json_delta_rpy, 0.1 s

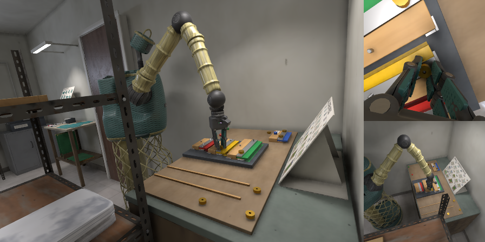R 583 -497 81, 0 1 -100, -96 -29 -1, 20. Camera 563 -1425 404, -17 97 -19, 98 15 -12

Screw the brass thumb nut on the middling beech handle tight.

{"arm": {"position": {"x": 0.5, "y": 0.1, "z": 0.0}, "rotation": {"roll": -0.1, "pitch": 0.0, "yaw": -11.8}, "grip": 0.00}}
